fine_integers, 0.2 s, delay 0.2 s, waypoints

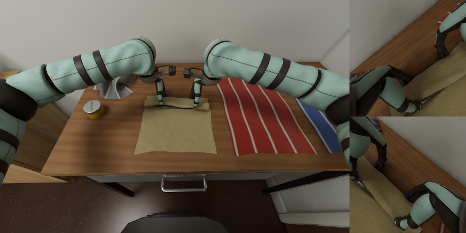R 563 -74 144, -32 17 -93, 95 0 -33, 48, tips 13 10 104, 18 71 105, 3 71 105. L 574 47 144, -32 -17 -93, -94 0 33, 48, tips 13 -9 105, 18 -69 105, 4 -70 105. Base. Head 0 39. Camera 212 0 525, 59 0 -81, 0 -100 0
56324,-7405,14421,-19957,-19354,1565,4829,1255,992,10432,1771,7080,10542,350,7081,10516,57417,4656,14394,19987,-19341,-1618,4849,1284,-879,10453,1779,-6929,10524,361,-7047,10523,0,0,0,-22,6799

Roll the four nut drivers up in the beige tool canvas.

56268,-7415,14238,-20027,-19452,1409,4217,1248,1300,10432,1770,6644,10542,350,6745,10515,57362,4644,14210,20097,-19498,-1371,4585,1279,-1193,10453,1781,-6743,10524,360,-6906,10520,25,-12,-3,-29,6798
